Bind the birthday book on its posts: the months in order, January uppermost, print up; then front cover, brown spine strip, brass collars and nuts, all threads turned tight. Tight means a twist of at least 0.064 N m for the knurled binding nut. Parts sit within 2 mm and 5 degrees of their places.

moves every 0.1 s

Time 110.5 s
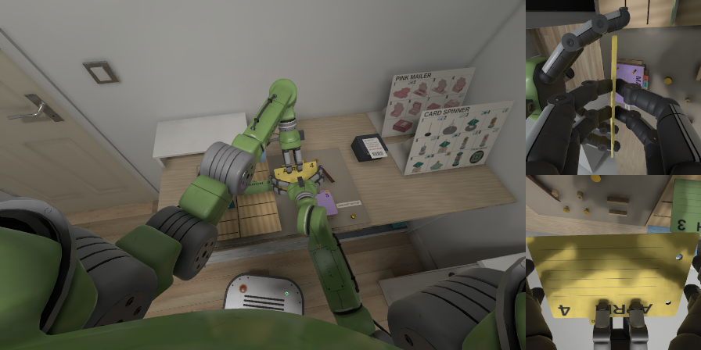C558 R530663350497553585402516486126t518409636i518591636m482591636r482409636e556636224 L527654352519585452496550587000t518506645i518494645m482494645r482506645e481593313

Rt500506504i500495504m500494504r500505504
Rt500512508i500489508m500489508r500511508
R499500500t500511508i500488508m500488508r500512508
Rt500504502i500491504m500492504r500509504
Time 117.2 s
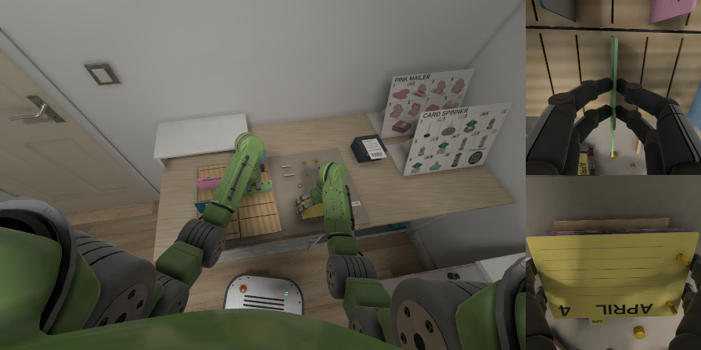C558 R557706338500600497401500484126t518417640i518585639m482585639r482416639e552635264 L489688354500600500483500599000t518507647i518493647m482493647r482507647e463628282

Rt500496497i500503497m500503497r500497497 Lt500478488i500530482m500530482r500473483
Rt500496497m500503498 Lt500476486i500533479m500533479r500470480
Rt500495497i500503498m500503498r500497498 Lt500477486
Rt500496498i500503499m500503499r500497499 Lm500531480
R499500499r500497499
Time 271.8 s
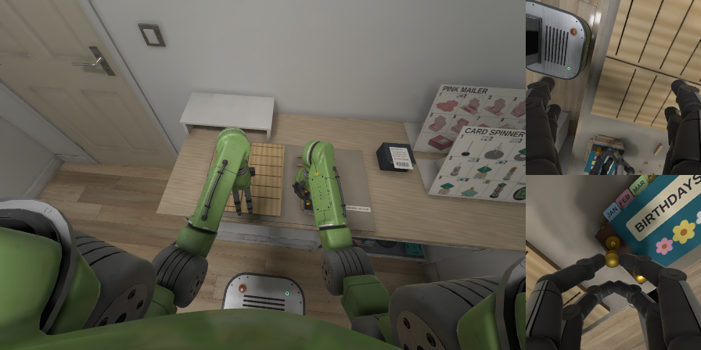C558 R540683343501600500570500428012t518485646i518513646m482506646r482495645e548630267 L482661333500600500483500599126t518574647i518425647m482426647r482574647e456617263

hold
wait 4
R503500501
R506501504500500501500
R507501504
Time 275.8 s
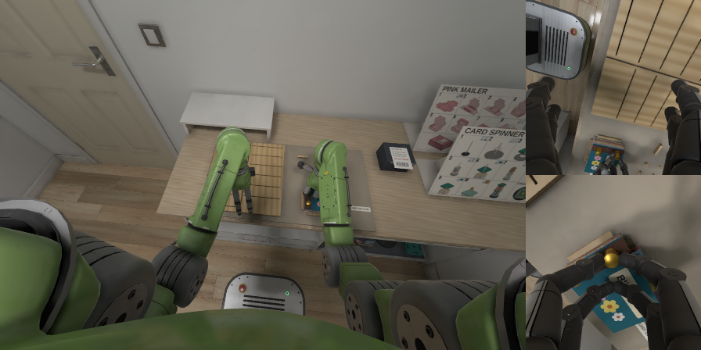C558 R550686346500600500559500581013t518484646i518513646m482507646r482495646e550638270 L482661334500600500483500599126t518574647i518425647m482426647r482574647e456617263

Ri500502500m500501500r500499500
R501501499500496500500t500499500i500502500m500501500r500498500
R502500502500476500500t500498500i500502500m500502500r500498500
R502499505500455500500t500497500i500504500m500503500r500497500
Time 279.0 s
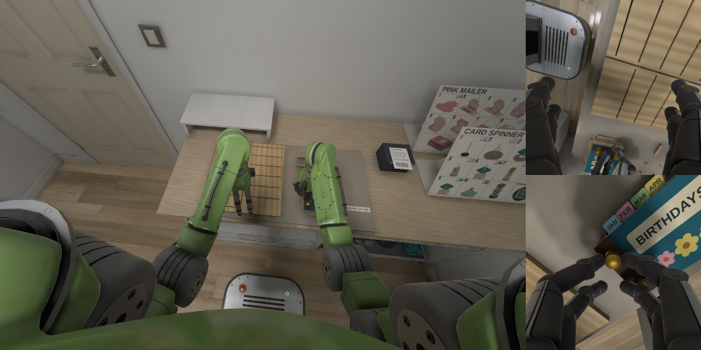C558 R543687345500600500570500428016t518484647i518516647m482515647r482485647e548630268 L482661333500600500483500599126t518574647i518425647m482426647r482574647e456618263

R500499500500505500500t500511496i500484494m500486494r500515494
R498499503500524500500t500516493i500477490m500479490r500522490
R496499505501544500500
R497499507501556500500t500514494i500480491m500488495r500511495
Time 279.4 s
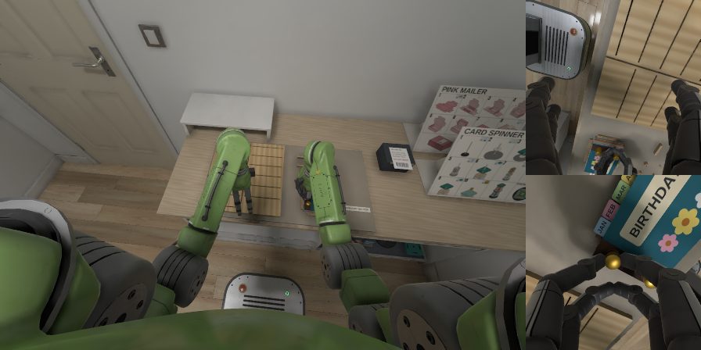C558 R542687346500600500535500406012t518486646i518514646m482506643r482495643e548631269 L482661333500600500483500599126t518574647i518425647m482426647r482574647e456618263

R498498508500558500500t500512495i500483492m500491496r500508496
R500498509500558500500t501511496i500484493m500493497r500507497
R502498508500559500500t501510497i500486495m500494498r500505498
R504498507501559500500t500509497i500487495m500495498r500504498
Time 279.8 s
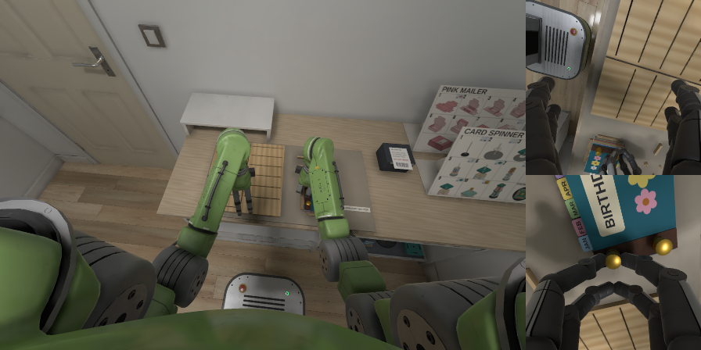C558 R542687350500600500455500411013t518486647i518515647m482506644r482494643e548632273 L482661333500600500483500599126t518574647i518425647m482426647r482574647e456618263

R505499507501559500500t500507497i500488495m500497499r500503499
R507499505500558500500t500506498i500491497m500499500r500501500
R508499504500558500500t500504498i500493497m500501500r500499500
R508499502500559500500t500503499i500494498m500502501r500498501
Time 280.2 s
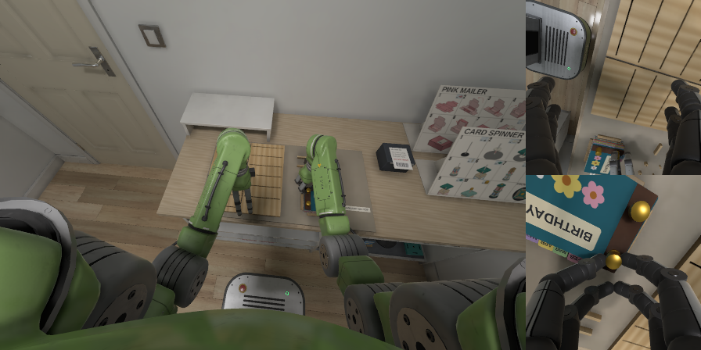C558 R545687352500600500404500472014t518486647i518515647m482507644r482493644e549633276 L482661333500600500483500599126t518574647i518425647m482426647r482574647e456618263

R509499500500559500500t500502499i500495498m500503501r500497501
R509499498500558500500t500503499i500494498m500502501r500498501
R509499497500558500500m500501500r500499500
R508499495500559500500t500504498i500492497m500499499r500501499
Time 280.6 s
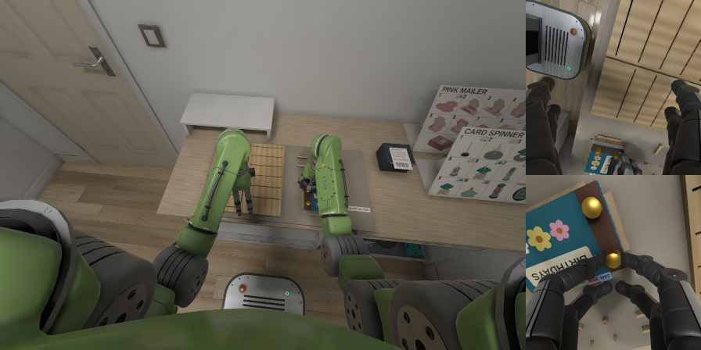C558 R548687352500600500415500552014t518485647i518515647m482509645r482491645e550634275 L482661333500600500483500599126t518574647i518425647m482426647r482574647e456618263

R507500493500559500500t500505498
R505499492500559500500i500491497m500498499r500502499
R504499491500559500500t500508497i500488495m500495498r500505498
R502499490500559500500t500509497i500487495m500494498r500506498
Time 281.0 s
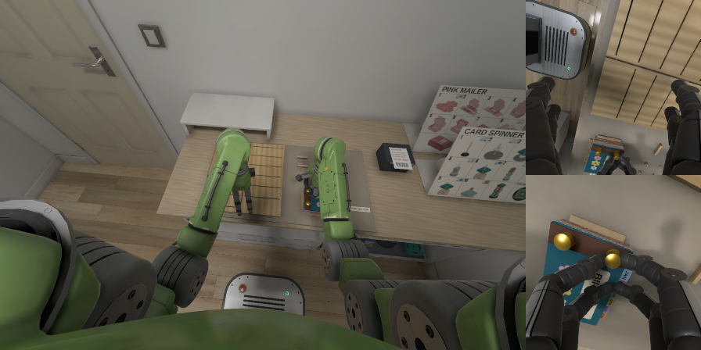C558 R550687349500600500481500598013t518486647i518514647m482507644r482493643e550636273 L482661333500600500483500599126t518574647i518425647m482426647r482574647e456618263

R500499490500558500500
R498499491501558500500i500488496m500496499r500504499
R497499492501555500500t500506498i500491497m500498499r500502499
R498499494500536500500t500502499i500497499m500499499r500501499
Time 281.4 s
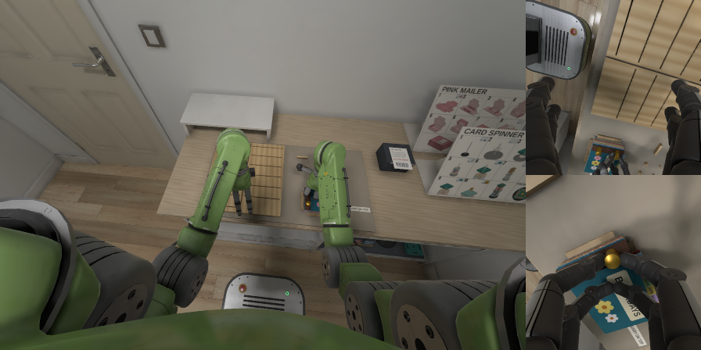C558 R550687346500600500555499583013t518485647i518514647m482507644r482493644e550638270 L482661333500600500483500599126t518574647i518425647m482426647r482574647e456618263

R499499498500511500500t500499500i500501500m500501500r500499500
R501499502500480500500i500502500m500501500r500499500
R502499506500456500500t500499500i500502500m500502500r500498500
R502499508500444500500t500498500i500502500m500503500r500497500
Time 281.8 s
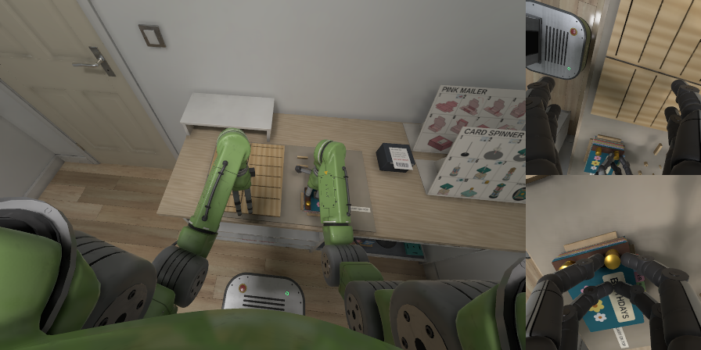C558 R550687347500600500523500597018t518483647i518516647m482508644r482492644e550637271 L482661333500600500483500599126t518574647i518425647m482426647r482574647e456618263

R501500508500441500500t500496499i500503499m500504500r500496500
R499500508500441500500
R497499508500441500500t500499500i500502500m500505501r500494501
R495499507500441500500m500506502r500494502
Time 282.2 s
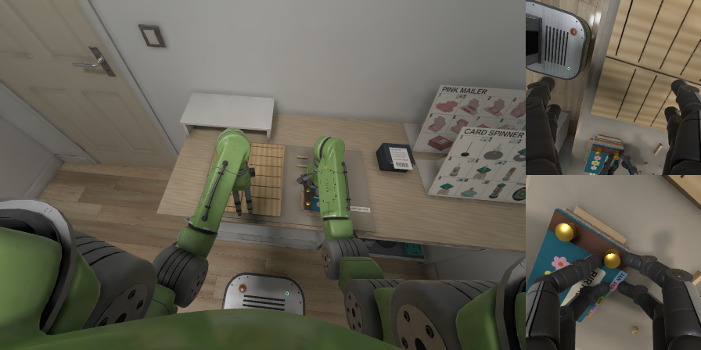C558 R550687351500600500444500583023t518480647i518519646m482513644r482487644e550635274 L482661333500600500483500599126t518574647i518425647m482426647r482574647e456618263

R494499505500441500500m500506502r500494502
R493499504500441500500r500496502
R492499503500441499500m500503501r500497501
R491499501500442499500
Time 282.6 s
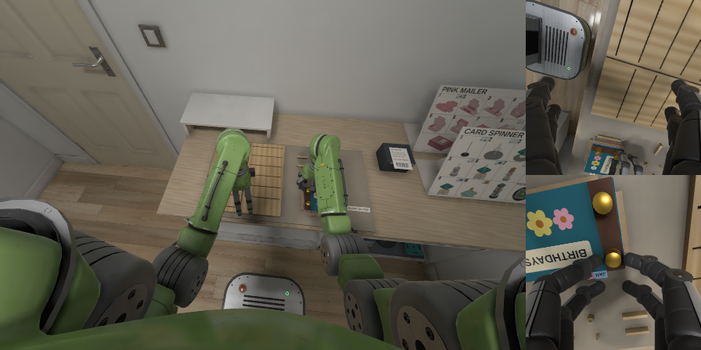C558 R547687353500600500401500514023t518480647i518520647m482518646r482482646e549634276 L482661333500600500483500599126t518574647i518425647m482426647r482574647e456618263

R490500498500441500500
R491499497500442500500
R492499495500442500500
R493499494500441500500
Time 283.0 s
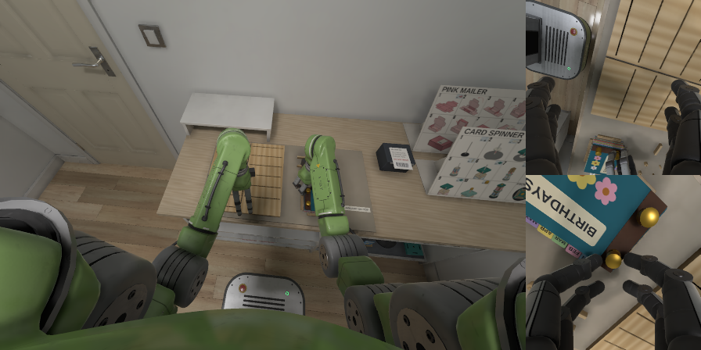C558 R543687352500600500422500437023t518480647i518520647m482519646r482481646e548633275 L482661333500600500483500599126t518574647i518425647m482426647r482574647e456618263

R494500493500441500500
R495500491500441500500
R497499490500441500500
R499499490500441500500
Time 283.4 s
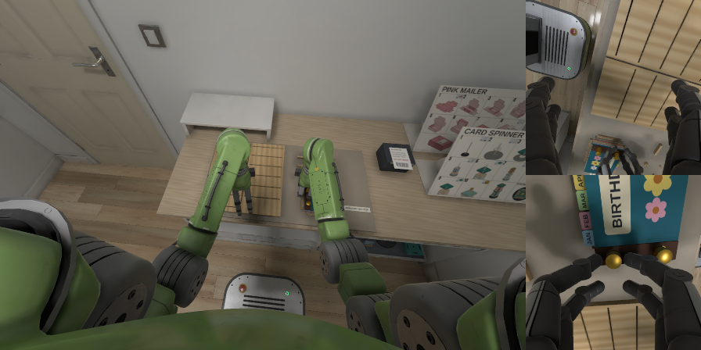C558 R542687348500600500494500400023t518480647i518520647m482519646r482481646e548632272 L482661333500600500483500599126t518574647i518425647m482426647r482574647e456618263

R501500490500442500500
R502500491500442500500
R504499492500445500500
R503499495500464500500
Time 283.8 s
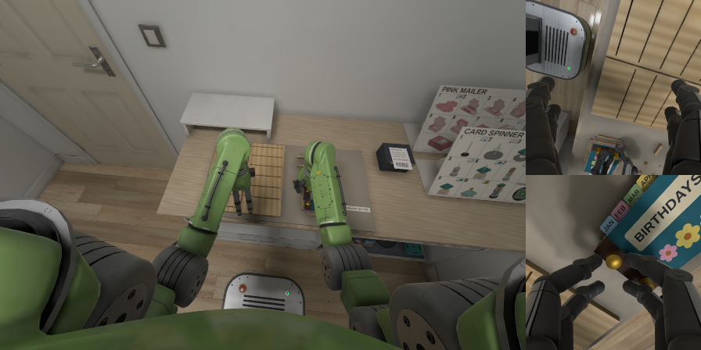C558 R543687345500600500566500425023t518480647i518520647m482518646r482481646e548631269 L482661333500600500483500599126t518574647i518425647m482426647r482574647e456618263

R501500497500485500500
hold
Rm500503501
Rt501503500i500497500m500499501r500502500
R501499498t501506500i500495500m500497501r500505500
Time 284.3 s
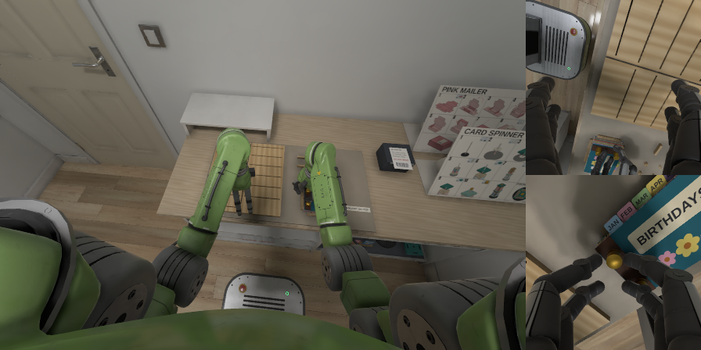C558 R543687345500600500570500429022t518481647i518519647m482517646r482481646e548631268 L482661333500600500483500599126t518574647i518425647m482426647r482574647e456618263

R501499498500501500500i500495500m500496500
Rt500501500i500499500m500499500r500501500
R500499499500505500500t500507497i500491496m500491496r500508497
R498499502500524500500t500513494i500483492m500483492r500516493
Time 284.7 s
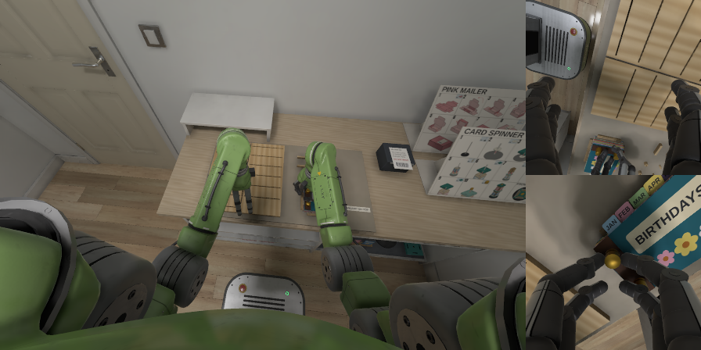C558 R543687345500600500568500427015t519484647i518515646m482513646r482486646e548631268 L482661333500600500483500599126t518574647i518425647m482426647r482574647e456618263

R497499505500544500500t500515493i500481492m500482492r500517492
R497499508501556499500m500489495
R499499508501559499500t500515494i500481492m500490496r500511495
R500499508501559500500t500514494i500482492
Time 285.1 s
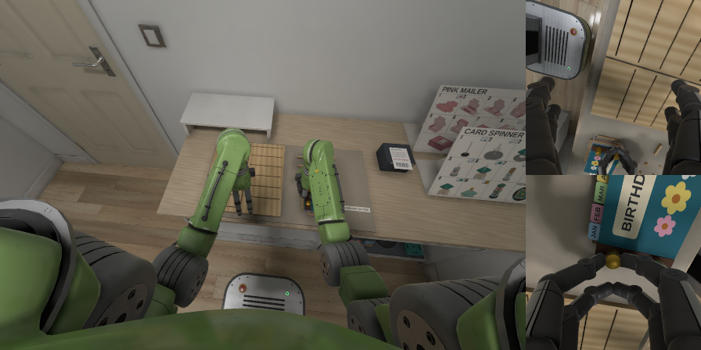C558 R542687348501600500505500400012t519486646i518514646m482505642r482493643e548632271 L482661333500600500483500599126t518574647i518425647m482426647r482574647e456618263

R502499508500558501500m500491496r500510496
R504499508500559500500t500513495i500483493m500492496r500509496
R506499507500559500500t500512495i500484494m500493497r500508497
R507499505501559500500i500485494m500494497r500507497
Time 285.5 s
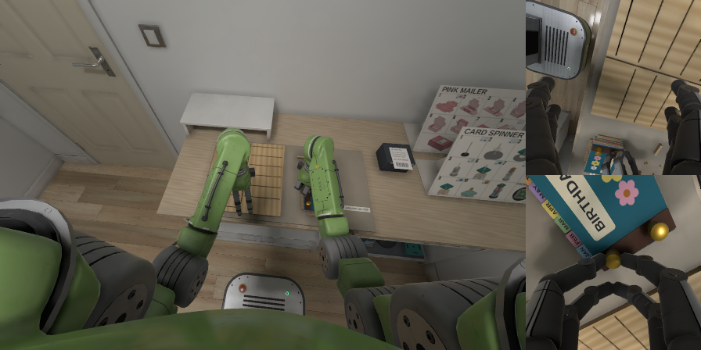C558 R543687351500600500430500429012t518486646i518514646m482505643r482493643e548632275 L482661333500600500483500599126t518574647i518425647m482426647r482574647e456618263

R508499504501558500500t500510496i500486495m500495498r500506498
R509499502500558500500t500509497i500487495m500496499r500505498
R509499500500559500500t500508497m500497499r500504498
R509499498500559500500i500488496m500497499r500503499
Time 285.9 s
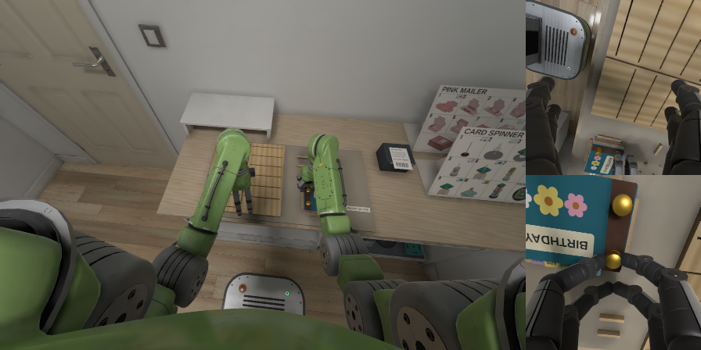C558 R546687352500600500400500503013t518486647i518515646m482506643r482493644e549633276 L482661333500600500483500599126t518574647i518425647m482426647r482574647e456618263

R509499497500559500500t500507497i500490496m500499499r500502499
R508500495500558500500t500506498i500491497r500501500
R507500493500558500500i500492497m500501500r500499500
R506499492500559500500t500506498
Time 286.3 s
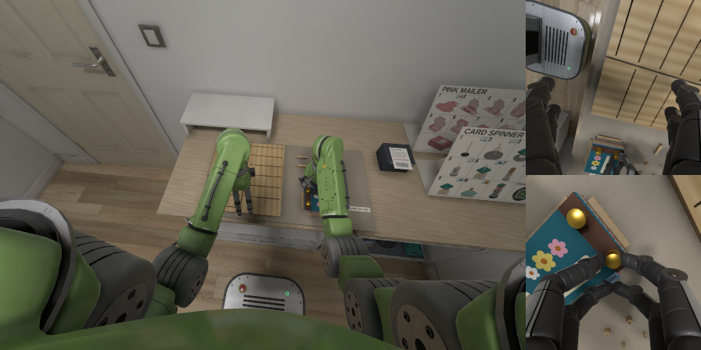C558 R550687351500600500435500576013t518486647i518515646m482506643r482492644e550635275 L482661333500600500483500599126t518574647i518425647m482426647r482574647e456618263

R504500491500559500500
R503500491500559499500
R501500490500558500500m500499500r500501499
R498499490500558500500i499491497
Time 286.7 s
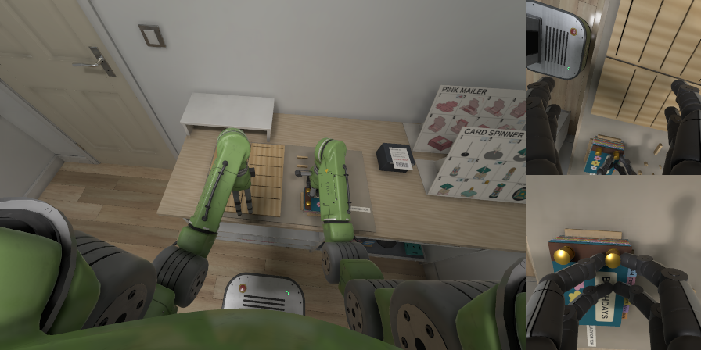C558 R551687348500600500512500599013t518485647i518515646m482507644r482492644e551637272 L482661333500600500483500599126t518574647i518425647m482426647r482574647e456618263

R497500491500555500500t500505498i500493498r500501500
R498500494500536500500t500502499i500498499
R500499498500511500500t500499500i500501500m500501500r500499500
R502499502500480500500t500499500m500502500r500498500
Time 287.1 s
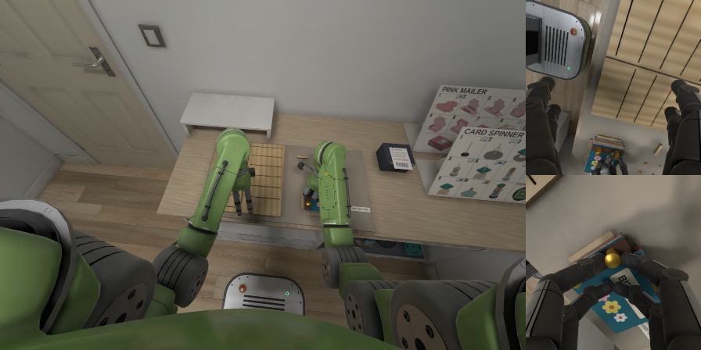C558 R550687345500600500559500581015t518484647i518516646m482507644r482492644e550638270 L482661333500600500483500599126t518574647i518425647m482426647r482574647e456618263

R503499506500456500500t500498500i500502500m500503500r500497500
R502500508500443500500t500498500i500503500m500503500r500497500
R500499508500441500500t500497500i500504500m500504500r500496500
R499499508500441500500i500502500m500506501r500495501
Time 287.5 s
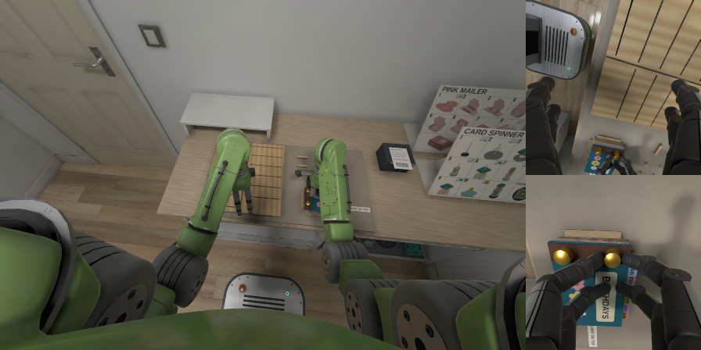C558 R551687348500600500493500600021t518482647i518519646m482510644r482488644e550636272 L482661333500600500483500599126t518574647i518425647m482426647r482574647e456618263

R497499508500441500500m500507502r500494502
R495499507500441500500m500506502r500495502
R494499506500441500500m500505502r500496502
R492499504500441500500
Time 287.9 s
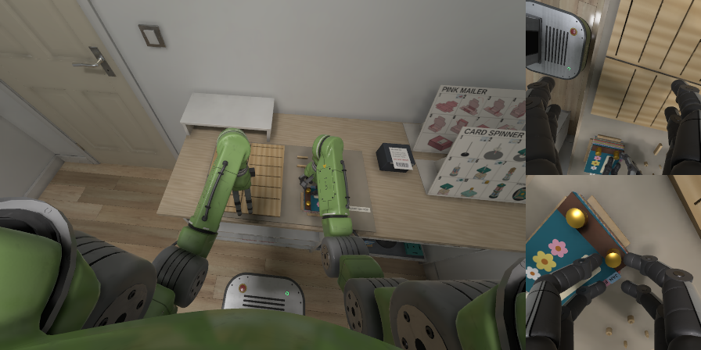C558 R549687352500600500422501562023t518480647i518519646m482517646r482482646e550634275 L482661333500600500483500599126t518574647i518425647m482426647r482574647e456618263

R491500503500441500500
R491500500500442500500
R491499499500441500500
R491499497500441500500
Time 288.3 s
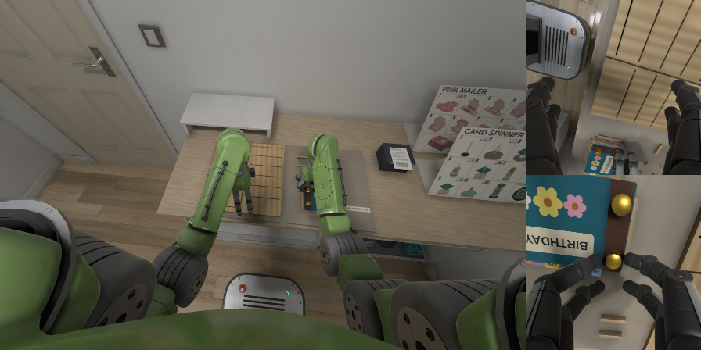C558 R545687352500600500401500484023t518480647i518519646m482519647r482481647e549633276 L482661333500600500483500599126t518574647i518425647m482426647r482574647e456618263

R492499496500441500500
R493500493500442500500
R494500492500442500500
R495499491500442500500
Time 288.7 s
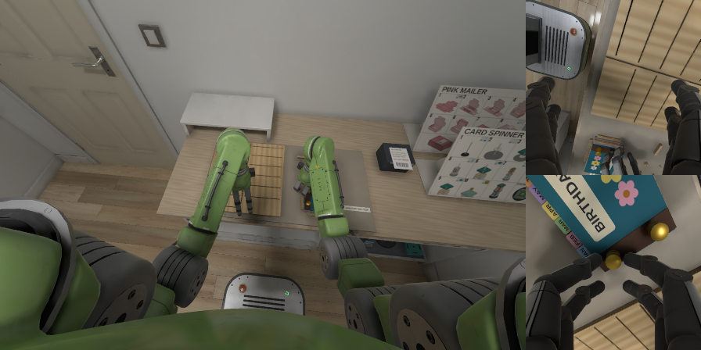C558 R543687350501600500445500417023t518480647i518519646m482519647r482481647e548633274 L482661333500600500483500599126t518574647i518425647m482426647r482574647e456618263

R497499491500441500500
R499499490500441500500
R501500490500441500500
R502499491500441500500
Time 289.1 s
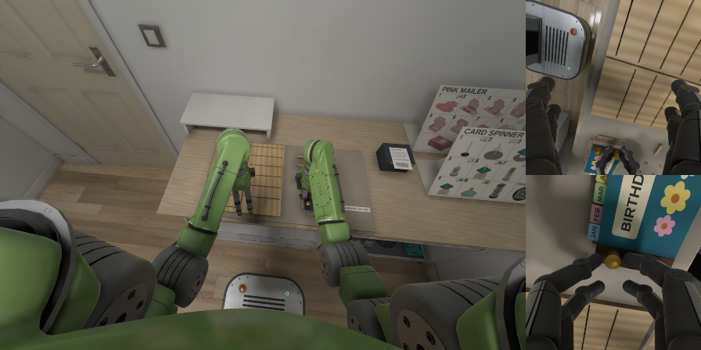C558 R542687347500600500524500403023t518480647i518519646m482519647r482481647e548632270 L482661333500600500483500599126t518574647i518425647m482426647r482574647e456618263

R504499492500445500500
R503499495500464500500
hold
hold
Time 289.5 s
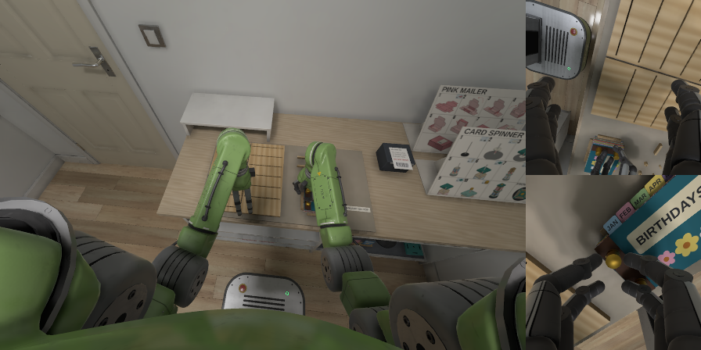C558 R543687345500600500570500428023t518480647i518519646m482517646r482481647e548631268 L482661333500600500483500599126t518574647i518425647m482426647r482574647e456618263

Rm500503501
Rt500504500i500497500m500499501r500503500
R501500498t500506500i500495500m500497501r500505500
Rm500496500r500505500
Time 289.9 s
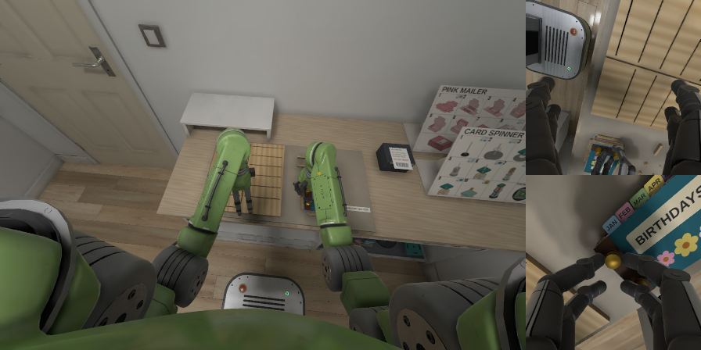C558 R543687345500600500569500428016t518484647i518516647m482515647r482484647e548631268 L482661333500600500483500599126t518574647i518425647m482426647r482574647e456618263

R500500498500501500500t500503499i500497499m500497499r500503499
R499500499499505500500t500508496i500492496m500492496r500508496
R498500502500523500500t500510495i500489495m500489495r500511495
R497500505500544500500t500511495i500488495m500489495r500511495
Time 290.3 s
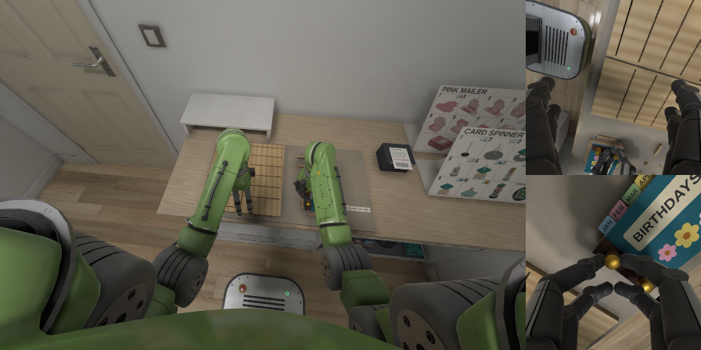C558 R542687345500600500553500415013t518485646i518514645m482507643r482493643e548631269 L482661333500600500483500599126t518574647i518425647m482426647r482574647e456618263

R497499507500556500500t500514494i500483493m500488495r500512495
R498499508500558500500t500515494i500481492m500488495r500512495
R500499508501558500500t500516494i500480492
R502499508501559499500t500515494i500481492
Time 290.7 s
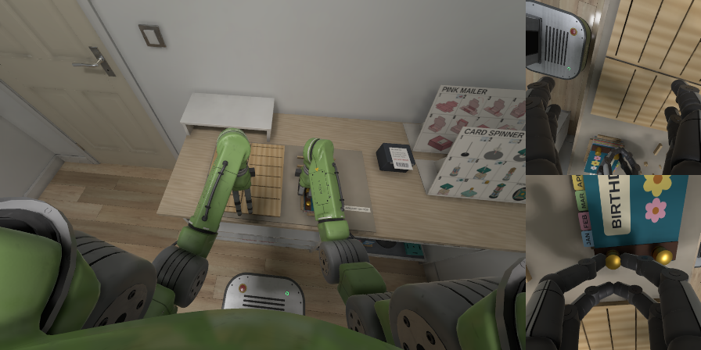C558 R542687349500600500474500403012t518486646i518514646m482505643r482494643e548632272 L482661333500600500483500599126t518574647i518425647m482426647r482574647e456618263

R504499507500559500500t500513495i500483493m500491496r500509496
R506499506500559500500t500511495i500485494m500493497r500507497
R507499505500559500500t500509496i500487495m500496498r500505498
R508499504500559500500t500508497i500489496m500497499r500503499
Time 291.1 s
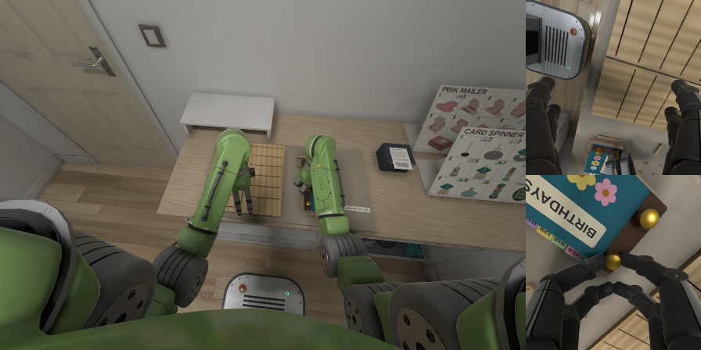C558 R544687352500600499411500454013t518486646i518515646m482506643r482494643e548633275 L482661333500600500483500599126t518574647i518425647m482426647r482574647e456618263

R509499502500558500500t501507497i500490497m500498499r500502499
R509499500500558499500i500491497m500499499r500501499
R509499498500558499500t500506498
R509500497501559500500i500491497m500499500r500501500
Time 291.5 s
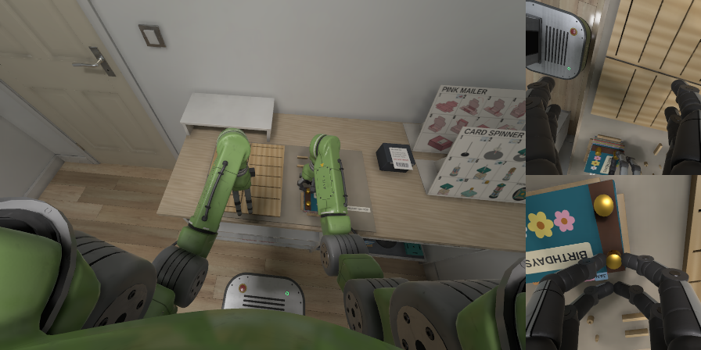C558 R548687352500600499406500534013t518486647i518515646m482507643r482493643e549634276 L482661333500600500483500599126t518574647i518425647m482426647r482574647e456618263

R508500495501559500500i500489496m500498499r500502499
R507499493500558500500
R506499492500558500500
R504500491500559500500i500491497m500498500
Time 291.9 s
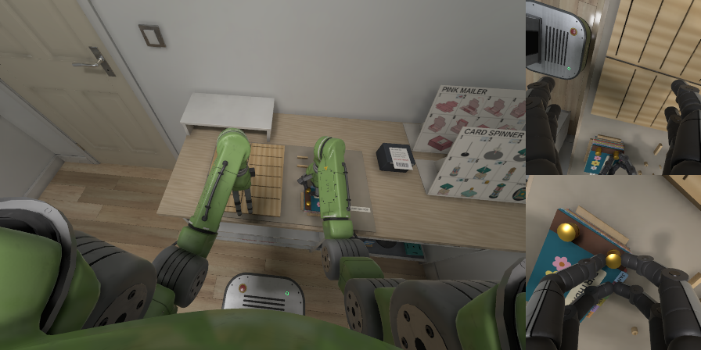C558 R550687350500600500461500592013t518486647i518515646m482507643r482493643e550636274 L482661333500600500483500599126t518574647i518425647m482426647r482574647e456618263

R502500490500559500500
R501500490500559500500
R499499490500558500500m500499500r500501500
R497499491500555500500t500504498i500494498
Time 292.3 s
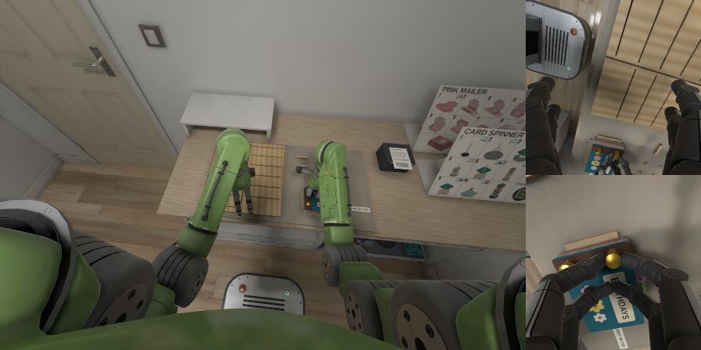C558 R550687346500600500541500591013t518486647i518515646m482507644r482493644e551638270 L482661333500600500483500599126t518574647i518425647m482426647r482574647e456618263

R498500494500536500500t500501500i500498500m500499500r500501500
R500500498500511500500t500499500i500501500m500501500r500500499
R502499502500480500500t500499500i500501500r500499500
R503499506500456500500t500498500i500502500m500502500r500498500
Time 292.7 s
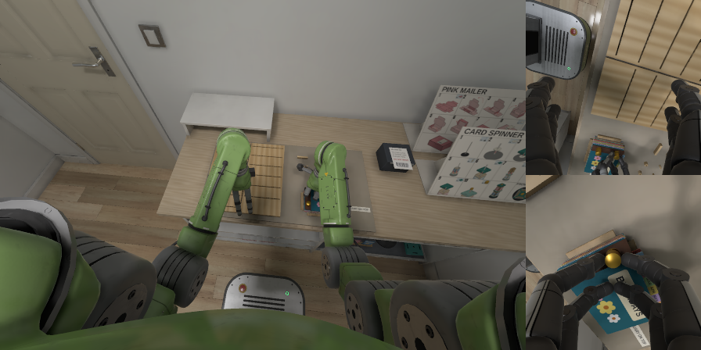C558 R550687346500600500543500590017t518484647i518517647m482508644r482492644e550638270 L482661333500600500483500599126t518574647i518425647m482426647r482574647e456618263

R502499508500443500500t500498500i500503500m500503500r500497500
R500500509500441500500t500497500i500504500m500504500r500496500
R498499508500441500500i500502500m500507501r500494502
R497499507500441500500m500507502r500493503
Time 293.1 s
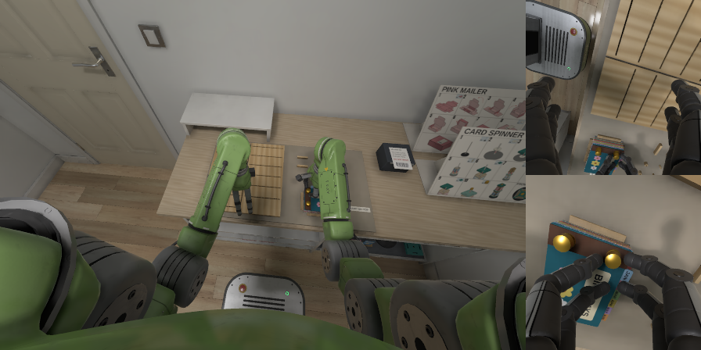C558 R550687349500600500463500593023t518481647i518520647m482513645r482487645e550636273 L482661333500600500483500599126t518574647i518425647m482426647r482574647e456618263

R496499507500441500500m500506502r500494502
R494500506500441500500m500504501r500495501
R492499504500441500500m500503501
R491499503500441500500
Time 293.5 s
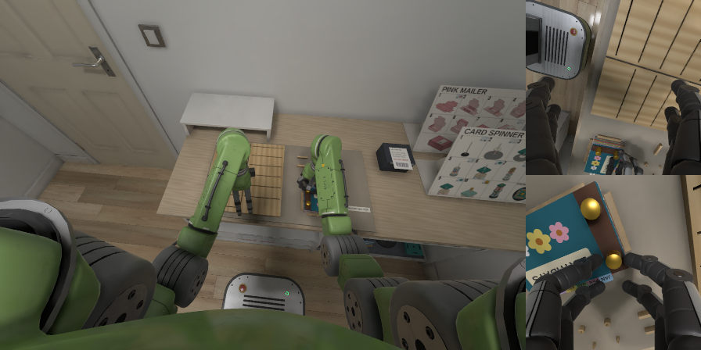C558 R548687352500600499406500535023t518481647i518520647m482519646r482481646e550634276 L482661333500600500483500599126t518574647i518425647m482426647r482574647e456618263

R491499501500441500500
R491500499500442500500
R491499497500442500500
R492499495500441500500
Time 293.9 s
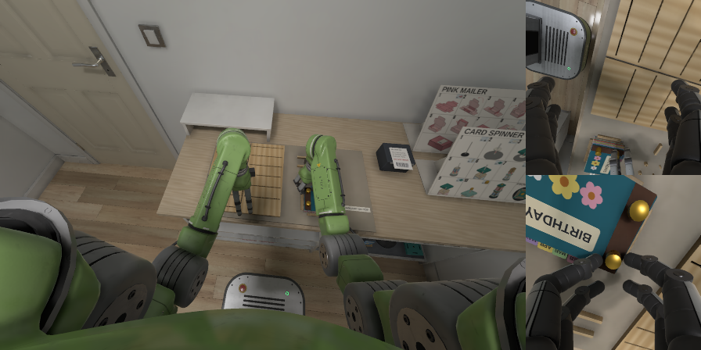C558 R544687352501600499411500455023t518481647i518520647m482519647r482481646e549633276 L482661333500600500483500599126t518574647i518425647m482426647r482574647e456618263

R493499494500441501500
R494500492500442501500
R495499491500442500500
R497499490500441500500
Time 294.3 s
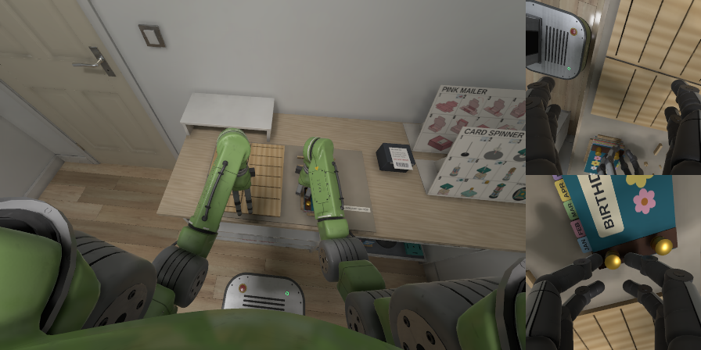C558 R542687349500600499473500404023t518481647i518520647m482519647r482481646e548632273 L482661333500600500483500599126t518574647i518425647m482426647r482574647e456618263

R499499490500441500500
R500500490500441500500
R502500491500441500500
R504500492500445500500
